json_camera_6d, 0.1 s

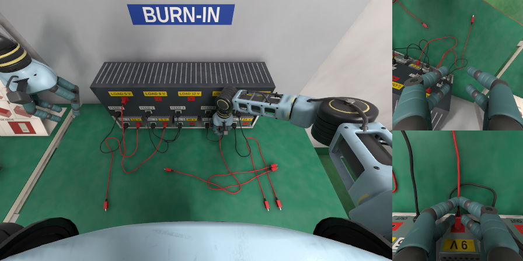R 116 -3 722, 2 50 86, -100 3 1, 0, tips 19 -2 130, 19 7 131, -19 12 130, -19 -10 130. L -350 -55 399, 0 55 83, -91 35 -23, 29, tips 19 23 131, 19 -23 131, -19 -22 131, -19 23 131. Base. Head 0 57. Camera 651, 0 -55 -83
{"right": {"position": [0.116, -0.003, 0.722], "rotation": [0.024, 0.864, -0.504, -1.000, 0.030, 0.005], "gripper": 0.000, "thumb": [0.019, -0.002, 0.130], "index": [0.019, 0.007, 0.131], "middle": [-0.019, 0.012, 0.130], "ring": [-0.019, -0.010, 0.130]}, "left": {"position": [-0.350, -0.055, 0.399], "rotation": [0.421, 0.756, -0.501, -0.907, 0.353, -0.230], "gripper": 0.029, "thumb": [0.019, 0.023, 0.131], "index": [0.019, -0.023, 0.131], "middle": [-0.019, -0.022, 0.131], "ring": [-0.019, 0.023, 0.131]}, "base": [0.000, 0.000, 0.000], "head": [-0.001, 0.988]}

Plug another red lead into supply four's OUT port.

{"right": {"position": [0.116, -0.015, 0.728], "rotation": [0.023, 0.882, -0.470, -1.000, 0.030, 0.007], "gripper": 0.000, "thumb": [0.018, 0.037, 0.092], "index": [0.019, -0.044, 0.067], "middle": [-0.019, -0.038, 0.073], "ring": [-0.019, 0.039, 0.071]}, "left": {"position": [-0.350, -0.056, 0.401], "rotation": [0.421, 0.755, -0.502, -0.907, 0.352, -0.232], "gripper": 0.029, "thumb": [0.019, 0.023, 0.131], "index": [0.019, -0.023, 0.131], "middle": [-0.019, -0.022, 0.131], "ring": [-0.019, 0.023, 0.131]}, "base": [0.000, 0.000, 0.000], "head": [-0.001, 0.988]}
